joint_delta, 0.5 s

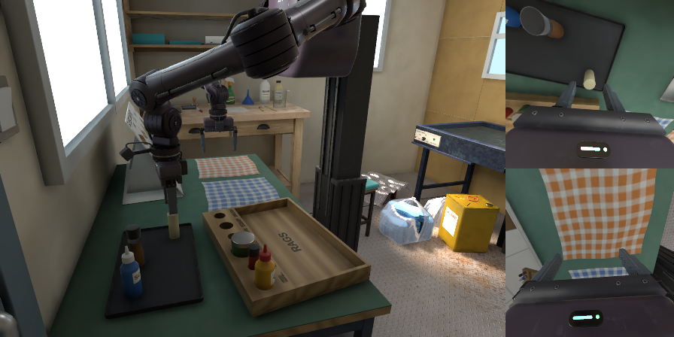R joints 18 70 -56 124 -69 -36 43, 271 -264 100, 0 0 -100, -100 5 0, 110. L joints 66 39 -91 86 -72 -18 142, 471 187 101, 0 0 -100, 13 -99 0, 52. Torso joints 931. Base. Camera 467 934 460, -25 -90 -35, -96 27 0

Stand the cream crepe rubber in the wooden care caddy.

R500501500502499501501500 L470472469437563497460462 T499 B500500500
